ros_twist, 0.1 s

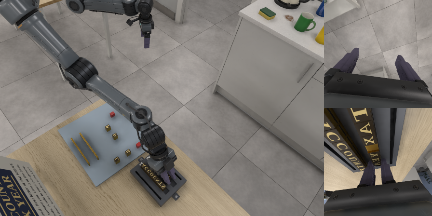R 494 -771 46, 26 -43 -86, 86 51 0, 19. L 546 18 75, 0 0 -100, 0 100 0, 94. Base. Camera 329 -1063 932, 19 56 -80, 97 -23 7

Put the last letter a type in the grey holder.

right_twist: {linear: {x: 0.000, y: 0.000, z: 0.000}, angular: {x: 0.00, y: 0.00, z: 0.00}}
right_gripper: {position: 0.034}
left_twist: {linear: {x: 0.000, y: 0.000, z: 0.000}, angular: {x: 0.00, y: 0.00, z: 0.00}}
left_gripper: {position: 0.094}
cmd_vel: {linear: {x: 0.000, y: 0.000}, angular: {z: 0.00}}
